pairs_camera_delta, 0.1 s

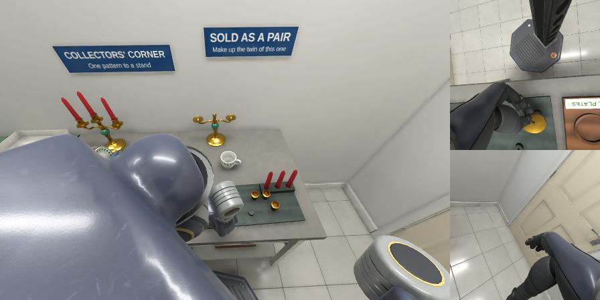R 495 434 236, 0 69 72, 82 -41 40, 96, tips 15 -12 123, 21 106 124, 4 106 125, -13 107 122, -28 104 102. L -44 246 592, -39 9 92, -41 -91 -9, 0, tips 14 -41 125, 24 -52 126, 6 -55 125, -10 -41 57, -21 -40 52. Base. Head 55 46. Camera 663, 0 -69 -72

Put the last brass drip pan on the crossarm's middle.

R: rotation rx=+0.0 ry=+0.0 rz=+0.0 | L: position x=+0 y=-2 z=+1 rotation rx=+0.1 ry=-0.1 rz=+0.1 thumb thumb_x=+2 thumb_y=-10 thumb_z=-4 index index_x=-1 index_y=+5 index_z=-3 middle middle_x=+1 middle_y=+3 middle_z=-2 ring ring_x=+0 ring_y=-2 ring_z=-1 little little_x=+0 little_y=-1 little_z=-1
